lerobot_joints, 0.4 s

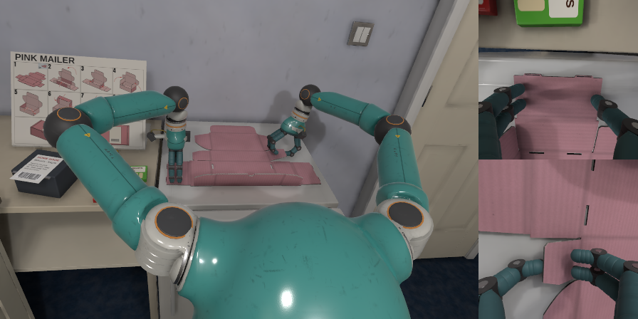R joints 128 57 -92 65 -55 81 115, 625 -142 14, -10 31 -94, -12 94 32, 31, tips 0 -25 129, 12 23 130, -12 23 130. L joints 130 75 -89 101 -74 86 51, 532 222 19, -1 -1 -100, 100 -2 -1, 89, tips 0 54 146, 12 -53 147, -12 -52 147. Torso joints 322. Base. Camera -311 214 627, 81 -18 -55, -15 -98 11
{"right_j1.pos": 127.9, "right_j2.pos": 57.1, "right_j3.pos": -92.1, "right_j4.pos": 65.5, "right_j5.pos": -55.1, "right_j6.pos": 81.3, "right_j7.pos": 114.8, "right_grip.pos": 24, "right_thumb_x.pos": 0.0, "right_thumb_y.pos": -25.2, "right_thumb_z.pos": 129.0, "right_index_x.pos": 11.5, "right_index_y.pos": 22.7, "right_index_z.pos": 130.3, "right_middle_x.pos": -11.5, "right_middle_y.pos": 22.9, "right_middle_z.pos": 130.2, "left_j1.pos": 129.7, "left_j2.pos": 75.2, "left_j3.pos": -88.9, "left_j4.pos": 100.7, "left_j5.pos": -73.8, "left_j6.pos": 86.1, "left_j7.pos": 50.9, "left_grip.pos": 71, "left_thumb_x.pos": 0.0, "left_thumb_y.pos": 53.7, "left_thumb_z.pos": 146.0, "left_index_x.pos": 11.5, "left_index_y.pos": -52.9, "left_index_z.pos": 146.6, "left_middle_x.pos": -11.5, "left_middle_y.pos": -52.5, "left_middle_z.pos": 146.7, "t1.pos": 321.5, "forward.pos": 0.0, "left.pos": 0.0, "turn_left.pos": 0.0}

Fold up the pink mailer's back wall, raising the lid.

{"right_j1.pos": 124.3, "right_j2.pos": 54.2, "right_j3.pos": -88.3, "right_j4.pos": 54.3, "right_j5.pos": -46.7, "right_j6.pos": 87.6, "right_j7.pos": 109.9, "right_grip.pos": 15, "right_thumb_x.pos": 0.0, "right_thumb_y.pos": -20.1, "right_thumb_z.pos": 129.1, "right_index_x.pos": 11.5, "right_index_y.pos": 14.8, "right_index_z.pos": 130.3, "right_middle_x.pos": -11.5, "right_middle_y.pos": 15.0, "right_middle_z.pos": 130.2, "left_j1.pos": 129.0, "left_j2.pos": 75.3, "left_j3.pos": -89.4, "left_j4.pos": 101.4, "left_j5.pos": -74.5, "left_j6.pos": 84.9, "left_j7.pos": 51.4, "left_grip.pos": 72, "left_thumb_x.pos": 0.0, "left_thumb_y.pos": 54.0, "left_thumb_z.pos": 146.3, "left_index_x.pos": 11.5, "left_index_y.pos": -52.9, "left_index_z.pos": 146.8, "left_middle_x.pos": -11.5, "left_middle_y.pos": -54.5, "left_middle_z.pos": 146.7, "t1.pos": 321.2, "forward.pos": 0.0, "left.pos": 0.0, "turn_left.pos": 0.0}
